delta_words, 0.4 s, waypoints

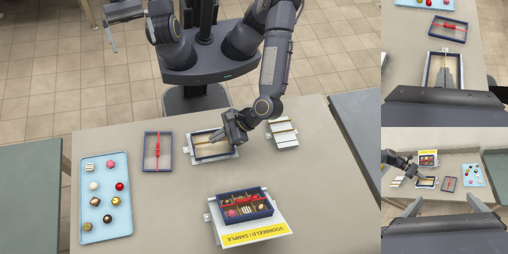R -157 581 574, 29 58 -76, -94 3 -34, 110. L 100 790 349, -63 77 -11, -18 -1 98, 1. Camera 851, 2 89 45, 100 -3 0

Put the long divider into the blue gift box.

R right 0 L down 16 close 1
